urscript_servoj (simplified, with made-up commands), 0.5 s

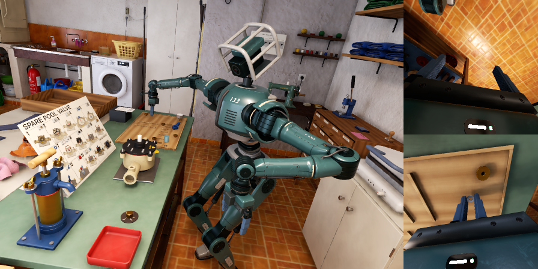R joints 84 97 -98 66 -84 77 -10, 273 -710 860, 0 -1 -100, -37 -93 0, 16. L joints 101 100 -115 129 -101 80 -149, 281 403 853, 0 0 -100, 0 100 0, 110. Torso joints 359. Base. Camera 737 931 1437, -44 -81 -38, -90 43 12
right: servoj([1.4626, 1.6907, -1.7141, 1.1569, -1.4594, 1.3408, -0.1658])
right: rq_move(217)
left: servoj([1.7554, 1.7385, -2.0127, 2.2559, -1.7610, 1.3906, -2.5996])
left: rq_move(0)
set_torso([0.359])
set_base([0.000, 0.000, 0.0000])

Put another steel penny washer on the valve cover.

right: servoj([1.6248, 1.7306, -1.5329, 1.3047, -1.6079, 1.6462, -0.0942])
right: rq_move(224)
left: servoj([1.7625, 1.7386, -2.0213, 2.2545, -1.7624, 1.3896, -2.6004])
set_base([0.000, 0.000, -0.0001])
